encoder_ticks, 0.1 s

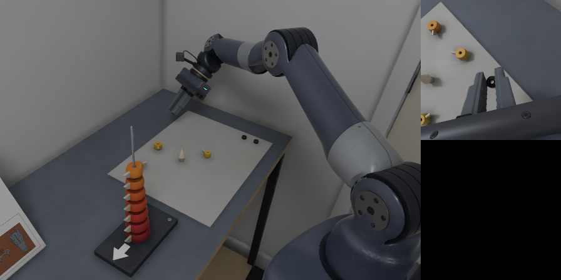R joints 10 76 30 41 83 74, 716 31 82, 2 66 -76, 100 -4 -2, 14. Torso joints 466. Base. Camera -69 516 661, 62 -51 -60, -58 -81 8
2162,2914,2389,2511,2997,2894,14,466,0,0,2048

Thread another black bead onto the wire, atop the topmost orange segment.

2141,2846,2449,2500,3035,2860,0,466,0,0,2048
